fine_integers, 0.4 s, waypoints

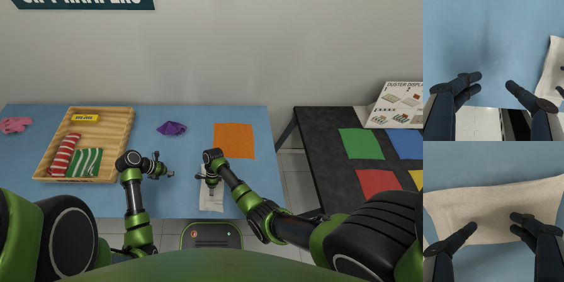R 366 -2 37, 1 0 -100, 100 -5 1, 55, tips 0 -37 145, 12 35 147, -12 35 146. L 381 238 151, 10 -1 -100, 0 -100 1, 40, tips 0 29 146, 12 -28 147, -12 -28 147. Base. Head 0 60. Camera 99 1 989, 49 0 -87, 0 -100 0
36555,-249,3694,22734,21569,185,5480,0,-3653,14540,1151,3540,14661,-1152,3533,14638,38073,23793,15103,31278,-45,1516,3973,0,2894,14553,1151,-2779,14662,-1151,-2798,14663,0,0,0,-8,10516

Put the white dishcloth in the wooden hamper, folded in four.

36440,-388,1633,22722,21556,206,5559,0,-3700,14543,1151,3576,14665,-1152,3569,14642,38076,23798,15100,31282,-44,1513,3947,0,2907,14551,1152,-2795,14659,-1151,-2814,14661,4,-18,-1,-20,10513
